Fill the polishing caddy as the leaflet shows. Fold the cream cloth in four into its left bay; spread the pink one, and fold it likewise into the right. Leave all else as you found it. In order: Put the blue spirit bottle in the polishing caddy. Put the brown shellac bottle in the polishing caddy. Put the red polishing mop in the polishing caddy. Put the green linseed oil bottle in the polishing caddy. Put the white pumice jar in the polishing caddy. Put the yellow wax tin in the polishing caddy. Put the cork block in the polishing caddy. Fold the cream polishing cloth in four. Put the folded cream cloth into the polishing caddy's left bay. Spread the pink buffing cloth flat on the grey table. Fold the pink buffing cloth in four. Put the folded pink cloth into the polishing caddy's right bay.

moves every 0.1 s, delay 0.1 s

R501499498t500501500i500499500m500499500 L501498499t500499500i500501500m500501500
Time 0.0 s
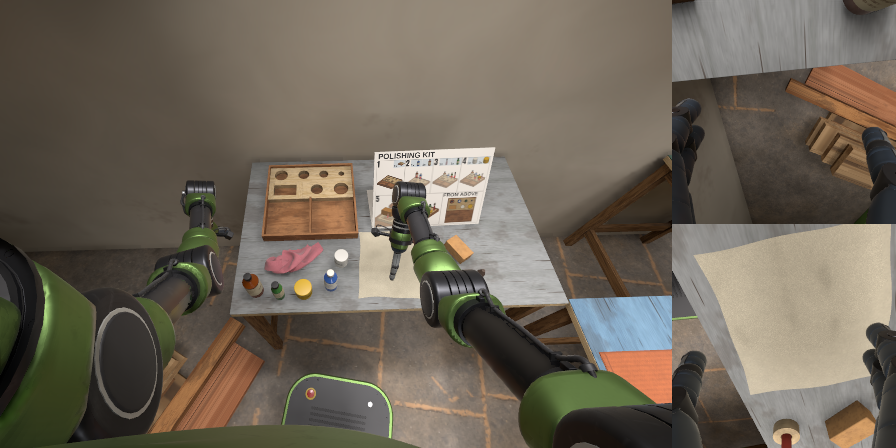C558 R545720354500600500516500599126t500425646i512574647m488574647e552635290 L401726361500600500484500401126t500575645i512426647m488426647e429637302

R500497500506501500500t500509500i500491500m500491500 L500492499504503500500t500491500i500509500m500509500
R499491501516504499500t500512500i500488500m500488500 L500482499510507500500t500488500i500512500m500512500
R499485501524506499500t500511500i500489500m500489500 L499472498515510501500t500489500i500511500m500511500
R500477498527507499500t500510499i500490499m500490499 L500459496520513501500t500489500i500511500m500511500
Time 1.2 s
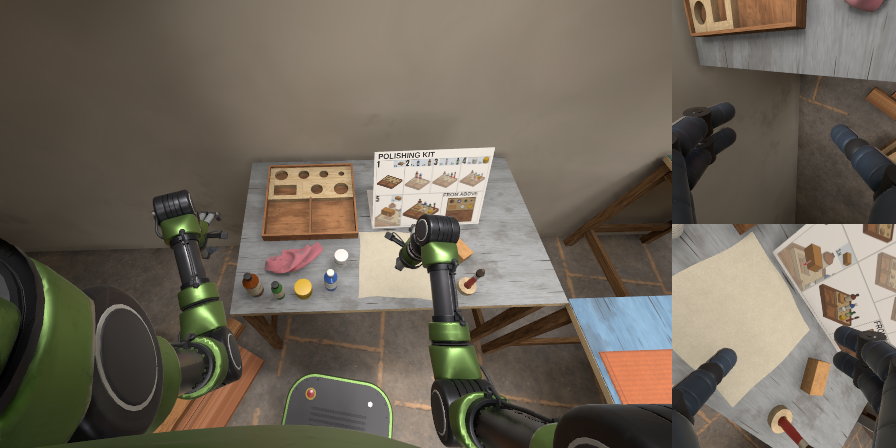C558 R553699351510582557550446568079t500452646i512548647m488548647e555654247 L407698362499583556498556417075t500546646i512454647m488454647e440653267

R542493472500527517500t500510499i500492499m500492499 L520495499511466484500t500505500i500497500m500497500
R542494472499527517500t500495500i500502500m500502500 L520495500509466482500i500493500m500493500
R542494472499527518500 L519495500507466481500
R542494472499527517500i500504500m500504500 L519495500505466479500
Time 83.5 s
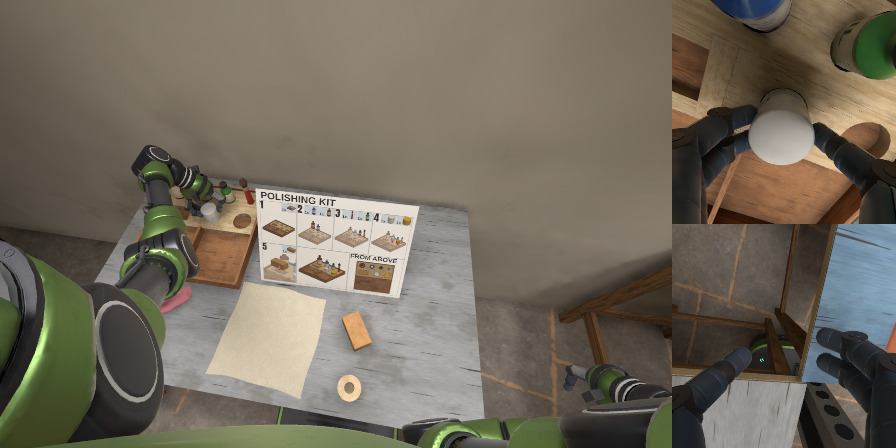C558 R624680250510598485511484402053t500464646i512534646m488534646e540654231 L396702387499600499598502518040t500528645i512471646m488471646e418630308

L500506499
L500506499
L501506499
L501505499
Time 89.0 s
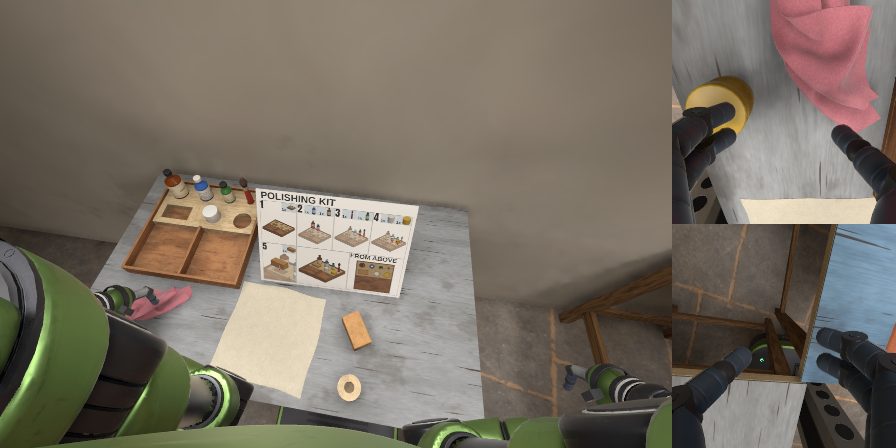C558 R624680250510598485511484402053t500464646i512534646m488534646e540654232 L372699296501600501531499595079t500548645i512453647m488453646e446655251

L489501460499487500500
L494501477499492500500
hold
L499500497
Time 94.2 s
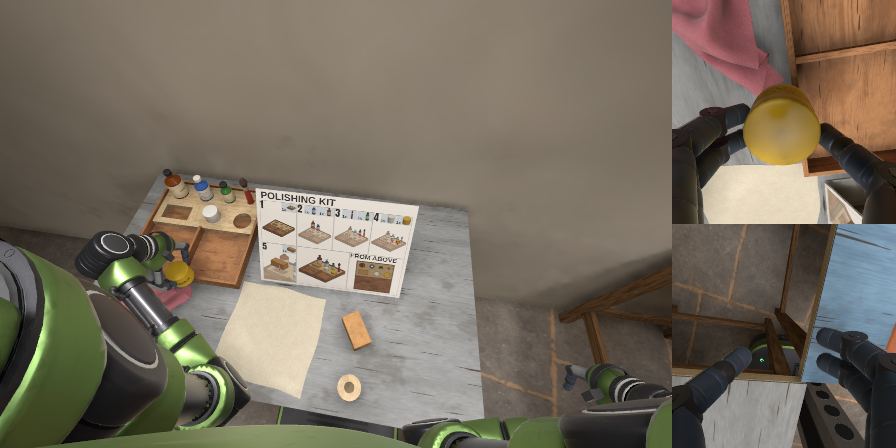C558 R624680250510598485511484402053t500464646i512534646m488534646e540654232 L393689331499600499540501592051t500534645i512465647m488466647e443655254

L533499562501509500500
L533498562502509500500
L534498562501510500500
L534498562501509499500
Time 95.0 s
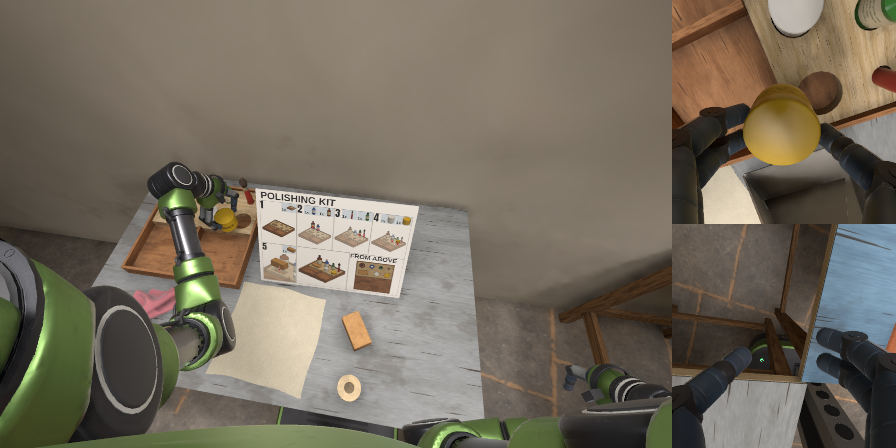C558 R624680250510598485511484402053t500464646i512534646m488534646e540654231 L416690375500600499560501580051t500534645i512465647m488466647e435649281

L508522515
L503522506
L500515501
hold
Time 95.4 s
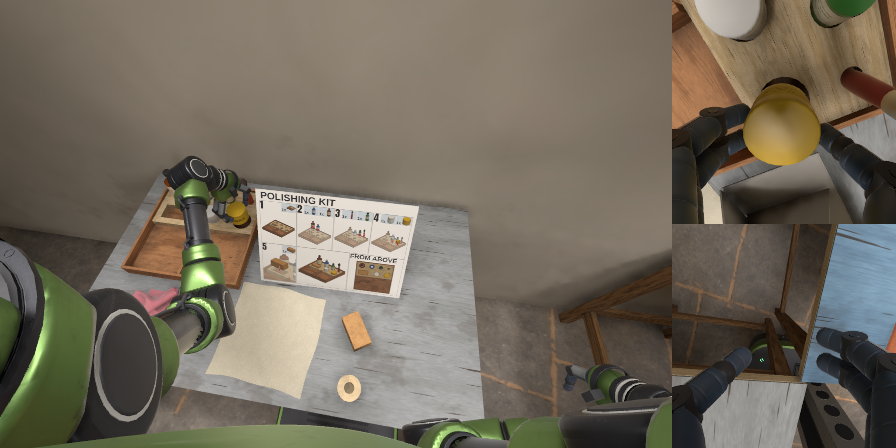C558 R624680250510598485511484402053t500464646i512534646m488534646e540654231 L421697383500600499563501578051t500534645i512465647m488466647e435647287

hold
hold
hold
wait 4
L501499499500500499500
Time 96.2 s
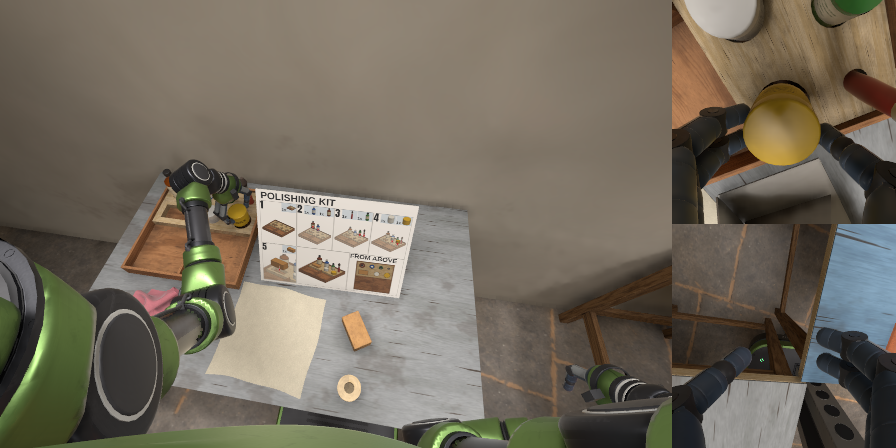C558 R624680250510598485511484402053t500464646i512534646m488534646e540654231 L421699383500600500563500578051t500534645i512465647m488466647e435647286

L501502499
L501504499500500498500
L500506499
L500506499
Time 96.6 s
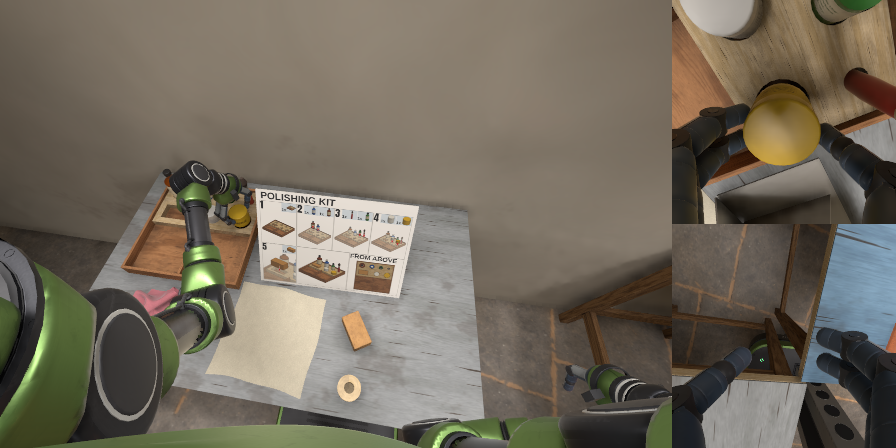C558 R624680250510598485511484402053t500464646i512534646m488534646e540654231 L421700383501600500563499578051t500534645i512465647m488466647e435647287

L500506499
L500505499
L501505499
L501506499
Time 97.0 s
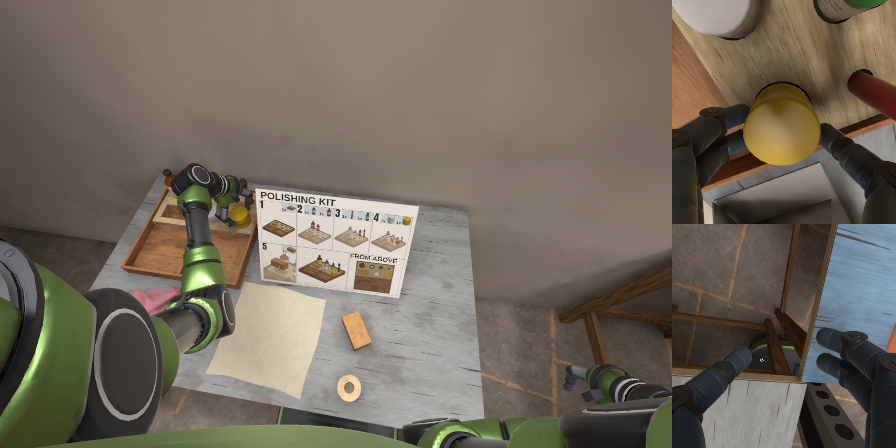C558 R624680250510598485511484402053t500464646i512534646m488534646e540654231 L421702383502600500563499578051t500534645i512465647m488466647e435647287

L501506499
L500506499
L500506499
L500506499
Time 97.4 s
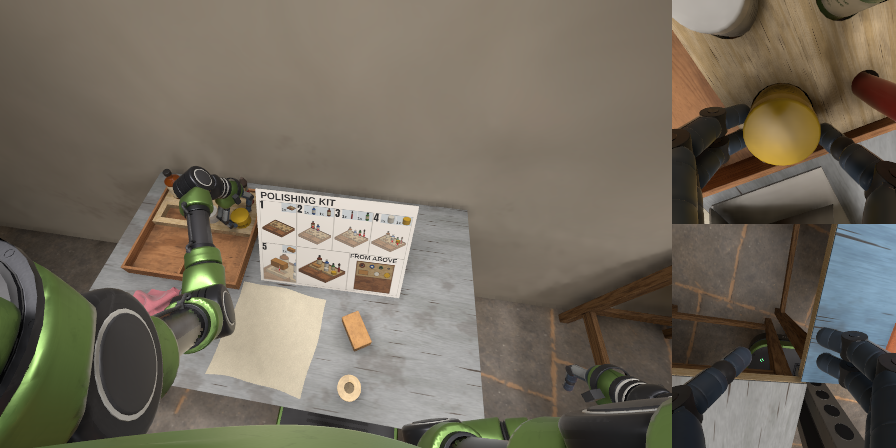C558 R624680250510598485511484402053t500464646i512534646m488534646e540654231 L421705383502600500563499578051t500534645i512465647m488466647e435647287

L500506499
L500504499
hold
hold
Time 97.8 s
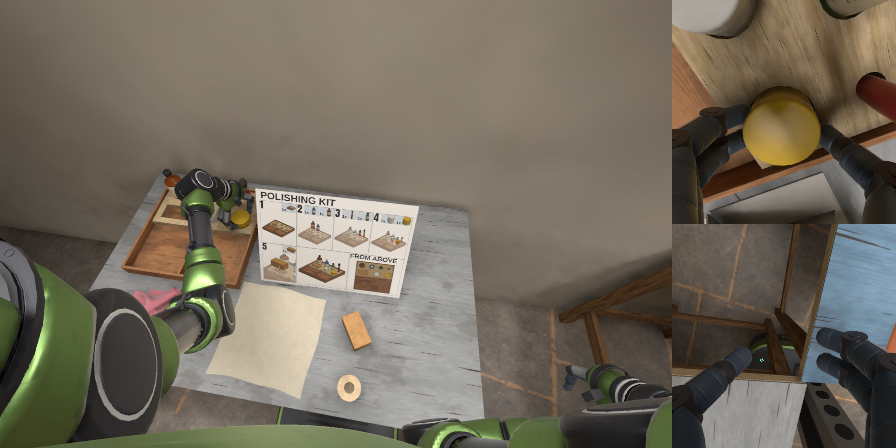C558 R624680250510598485511484402053t500464646i512534646m488534646e540654231 L421707383502600500563499578051t500534645i512465647m488466647e435647287

L500501499t500488498i500510499m500511498
Lt500495499i500504499m500504499
Lt500501500i500499500m500499500
Lt500502500i500498500m500498500
Lt500503500i500497500m500497500
Lt500504500i500496500m500496500
Lt500508500i500493500m500493500
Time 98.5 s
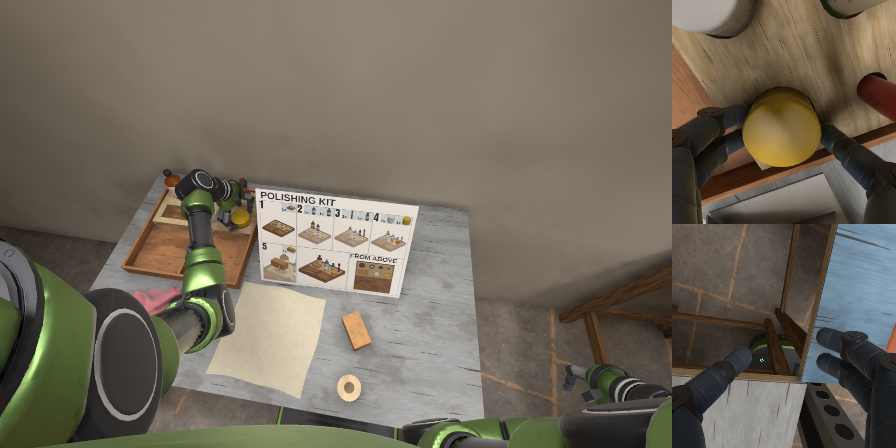C558 R624680250510598485511484402053t500464646i512534646m488534646e540654231 L421707383502600500563499578056t500536645i512463647m488464647e435647287

Lt500506500i500495500m500495500
Li500497500
hold
hold
hold
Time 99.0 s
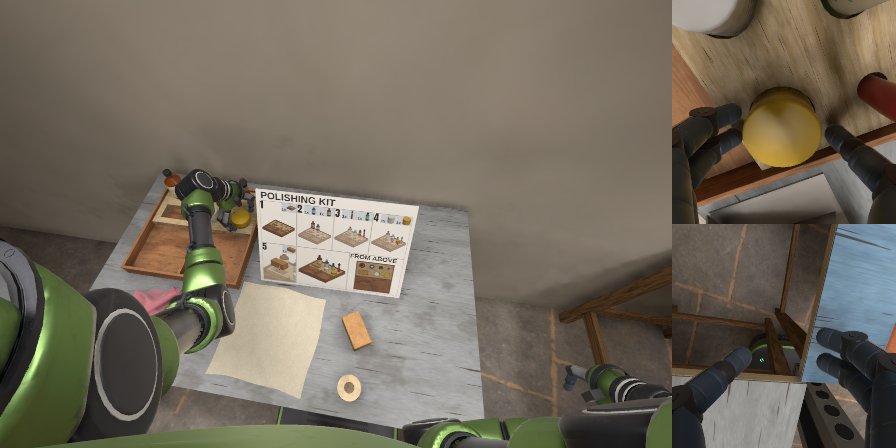C558 R624680250510598485511484402053t500464646i512534646m488534646e540654231 L421707383502600500563499578068t500543645i512458647m488458646e435647287

L500486499499500500500
L500473496499501501500t500501500i500499500m500499500
L498463481499503501500
L496462462498505501500
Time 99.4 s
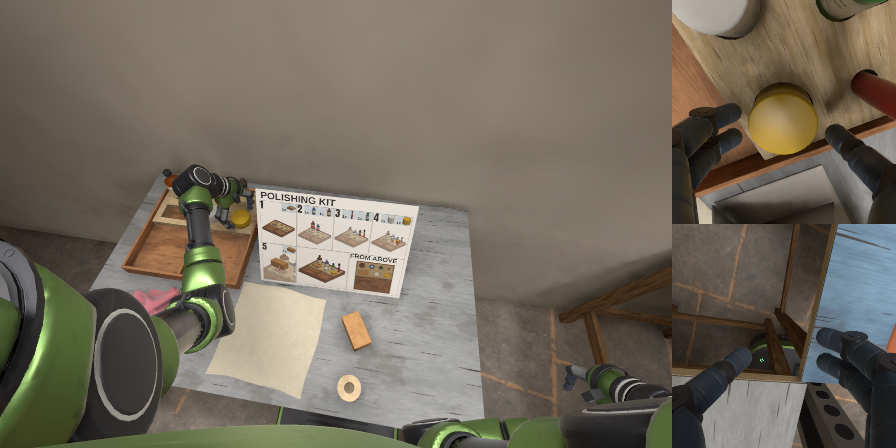C558 R624680250510598485511484402053t500464646i512534646m488534646e540654231 L421702382501600499564500577068t500543645i512458647m488458646e435647287

L494468445498507501500
L493475435497509501500
L493481430497510500500
L495483428497510500500
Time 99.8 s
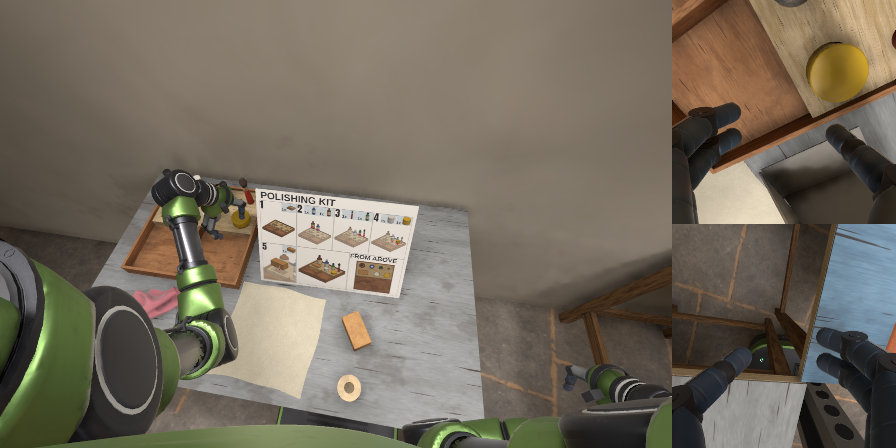C558 R624680250510598485511484402053t500464646i512534646m488534646e540654231 L419691364500600497570502571069t500544645i512457647m488457646e437651275

L501485428496510501500
L509486429496510501500
L521490432496510502500
L534494437495510501500
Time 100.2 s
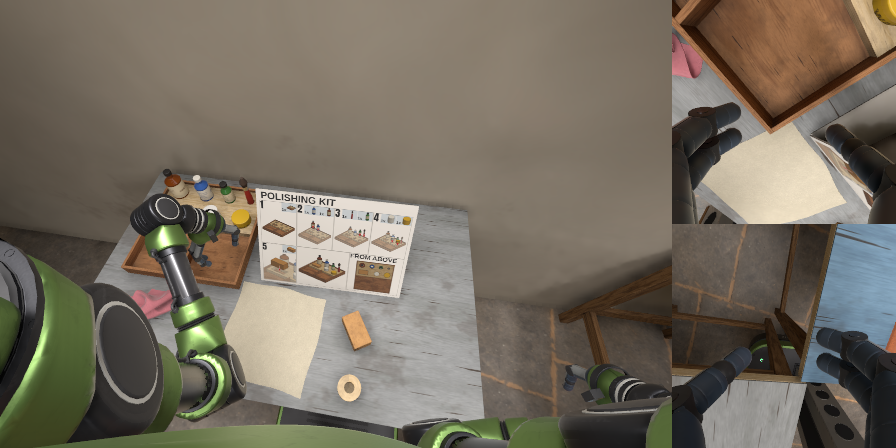C558 R624680250510598485511484402053t500464646i512534646m488534646e540654232 L420686339498600494578505562069t500544645i512457647m488457646e442654259

L547499445495509501500
L557503454495509501500
L565507464496508502500
L569510471497507502500
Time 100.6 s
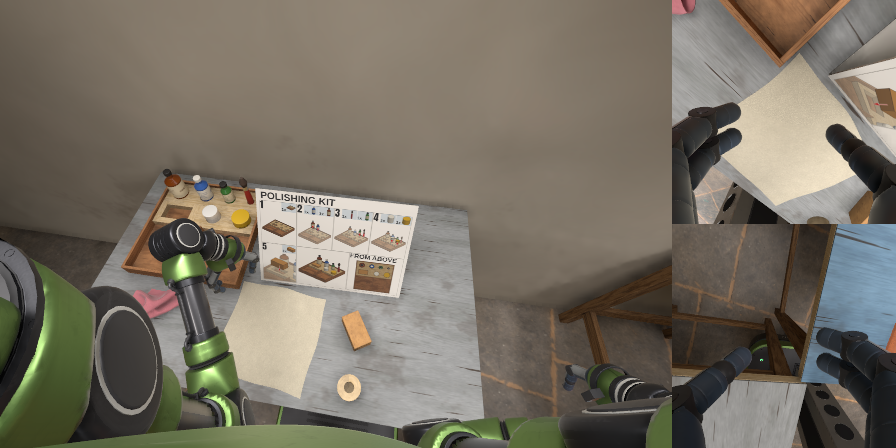C558 R624680250510598485511484402053t500464646i512534646m488534646e540654232 L439686319494599489585511552069t500544645i512457647m488457646e450654237

L571511473499505501500
L571512473500504501500
L570512472502504499500
L570512472503505498500
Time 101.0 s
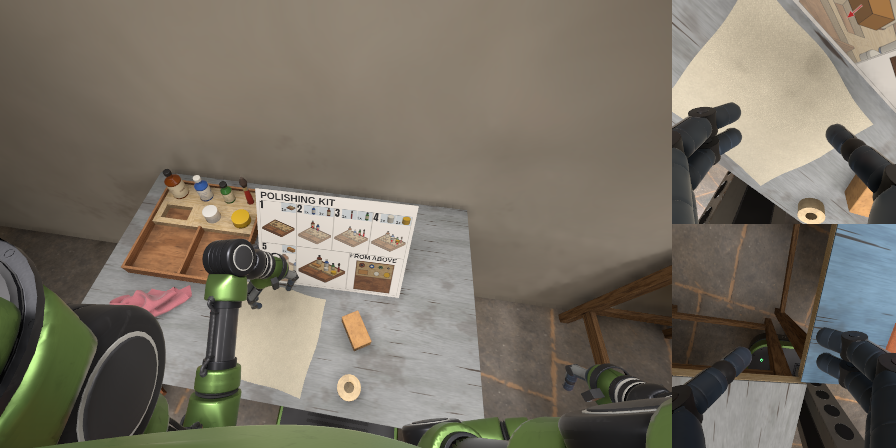C558 R624680250510598485511484402053t500464646i512534646m488534646e540654232 L461690311491599489587514547069t500544645i512457647m488457646e445652227

L569513472504505496500
L568513472504505495500
L568513473504504495500
L568512473503504495500
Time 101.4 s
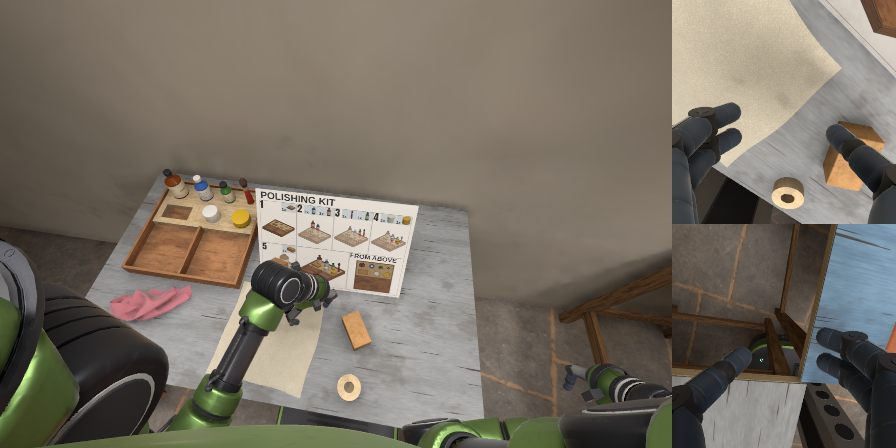C558 R624680250510598485511484402053t500464646i512534646m488534646e540654232 L485694302493600493590509542069t500544645i512457647m488457646e432650224

L567512473503504495500
L563511475503504495500
L549512479503503496500
L533513485503502496500
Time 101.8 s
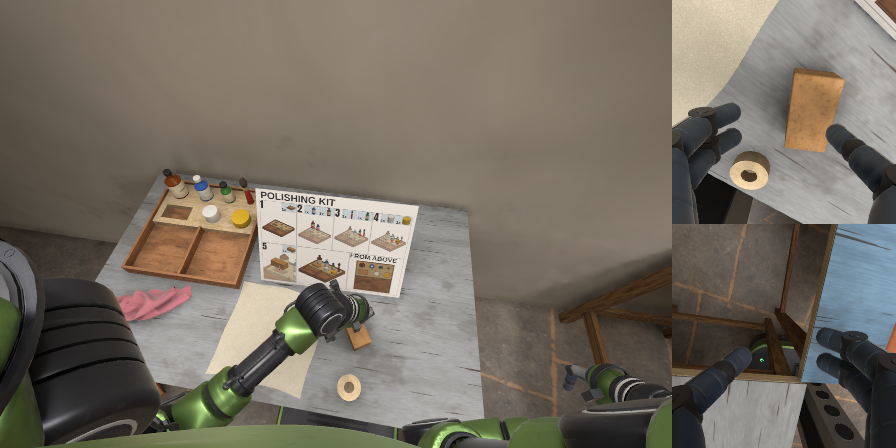C558 R624680250510598485511484402053t500464646i512534646m488534646e540654232 L508698293496600498592504538069t500544645i512457647m488457646e425651234

L517510491
hold
L502501499
hold
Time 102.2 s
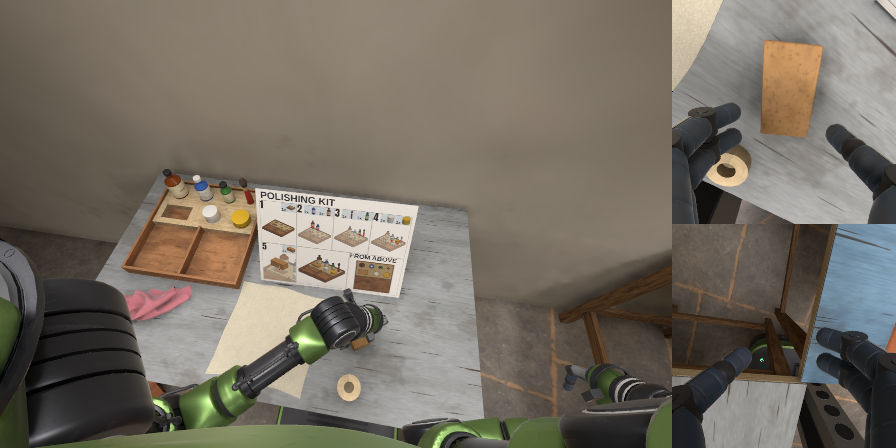C558 R624680250510598485511484402053t500464646i512534646m488534646e540654232 L514701290499600500593501537069t500544645i512457647m488457646e425652238

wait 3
L500500500
hold
hold
L500509501
L500518501500501499500
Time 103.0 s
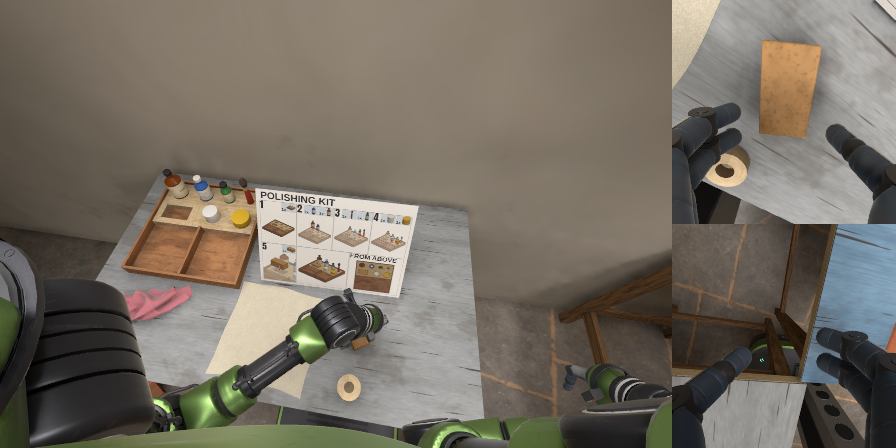C558 R624680250510598485511484402053t500464646i512534646m488534646e540654232 L514701290499600500593501537069t500544645i512457647m488457646e425652238

L500523501
L499522500
L499514500
hold
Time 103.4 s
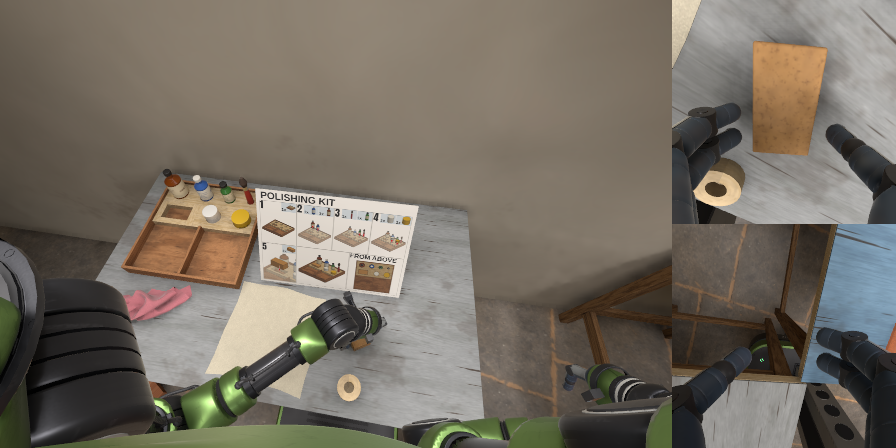C558 R624680250510598485511484402053t500464646i512534646m488534646e540654232 L514709291500600500593500536069t500544645i512457647m488457646e425652238

hold
L500500499t500495500i500504500m500504500
Lt500488500i500512500m500512500
Lt500488500i500512500m500512500
Lt500488500i500512500m500512500
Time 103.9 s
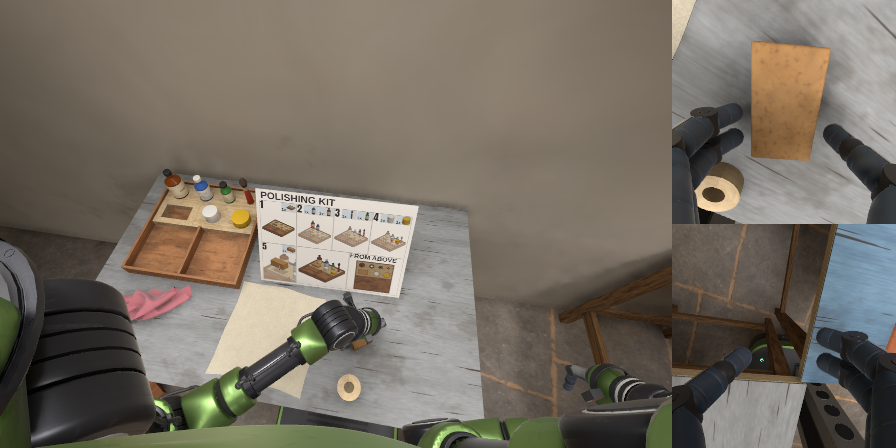C558 R624680250510598485511484402053t500464646i512534646m488534646e540654232 L514710291500600500593500536062t500539645i512461647m488461647e425652238

Lt500498500i500501500m500501500
Lt500494499i500504499m500504499
Lt500488497i500509498m500509498
Lt500485496i500512497m500512497
hold
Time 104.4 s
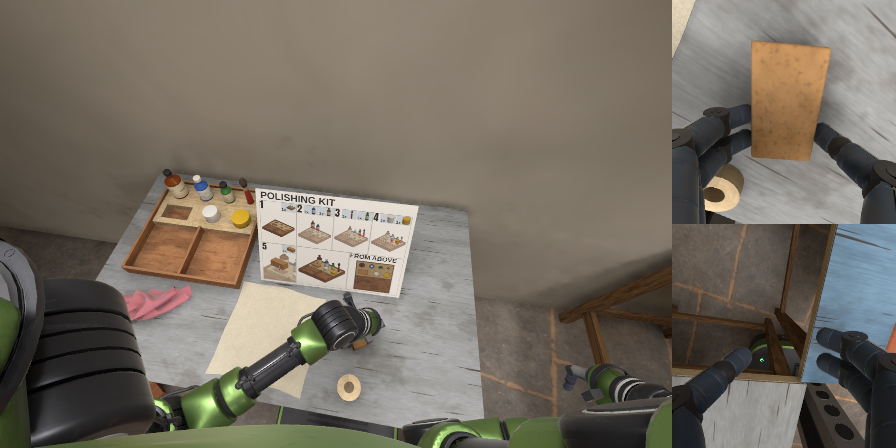C558 R624680250510598485511484402053t500464646i512534646m488534646e540654232 L514710291500600500593500536046t500531645i512468646m488468646e425652238

Lt500485497i500513498m500513498
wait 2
L499487500
L499473500
L500461500
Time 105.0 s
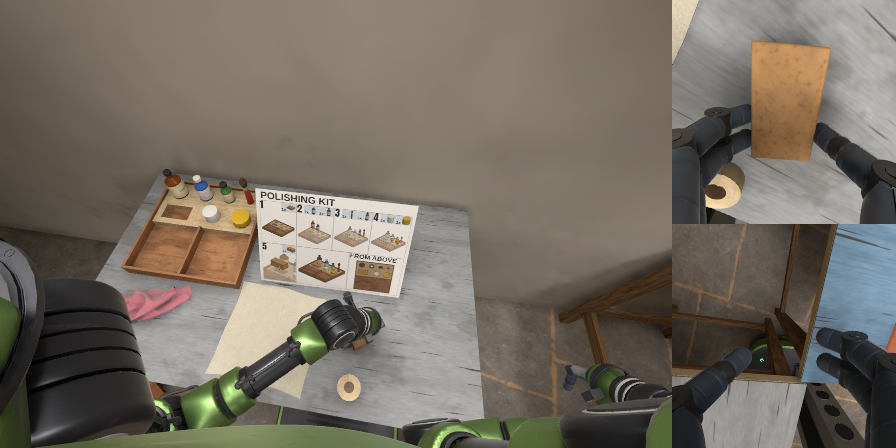C558 R624680250510598485511484402053t500464646i512534646m488534646e540654232 L514707291500600500593500536045t500530645i512469647m488469647e425652238

L500456499
L500453499
L499452499
L499452500
